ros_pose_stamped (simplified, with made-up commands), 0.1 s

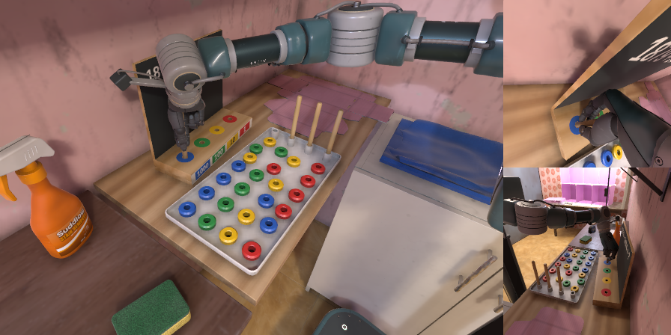R 621 129 75, -12 9 -99, 81 -57 -15, 4, tips 14 34 124, 24 52 125, 6 55 124, -10 43 56, -22 41 51. Camera 170 425 457, 48 -59 -65, -74 -67 6
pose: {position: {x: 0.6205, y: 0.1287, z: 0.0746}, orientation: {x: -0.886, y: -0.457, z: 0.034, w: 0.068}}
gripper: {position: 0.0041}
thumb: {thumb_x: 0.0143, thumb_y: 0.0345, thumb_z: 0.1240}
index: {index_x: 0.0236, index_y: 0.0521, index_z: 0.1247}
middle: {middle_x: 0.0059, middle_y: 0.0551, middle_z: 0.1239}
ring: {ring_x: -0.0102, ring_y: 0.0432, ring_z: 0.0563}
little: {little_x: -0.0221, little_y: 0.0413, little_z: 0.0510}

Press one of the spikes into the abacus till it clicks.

pose: {position: {x: 0.6203, y: 0.1281, z: 0.0592}, orientation: {x: -0.886, y: -0.457, z: 0.036, w: 0.068}}
gripper: {position: 0.0000}
thumb: {thumb_x: 0.0153, thumb_y: 0.0428, thumb_z: 0.1219}
index: {index_x: 0.0226, index_y: 0.0491, index_z: 0.1237}
middle: {middle_x: 0.0059, middle_y: 0.0524, middle_z: 0.1238}
ring: {ring_x: -0.0107, ring_y: 0.0428, ring_z: 0.0566}
little: {little_x: -0.0213, little_y: 0.0406, little_z: 0.0518}
